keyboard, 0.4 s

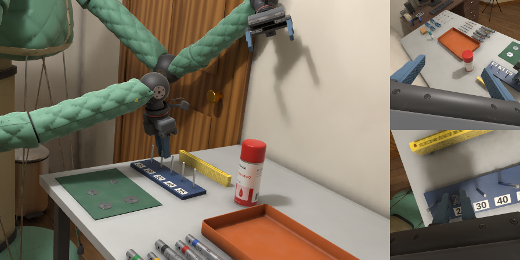R -39 505 1342, 21 96 16, 58 0 -81, 19. L 238 150 1406, 4 51 -86, -90 39 18, 110. Camera 570, 3 30 95, 99 -11 0

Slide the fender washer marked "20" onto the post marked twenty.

R> f28 x4
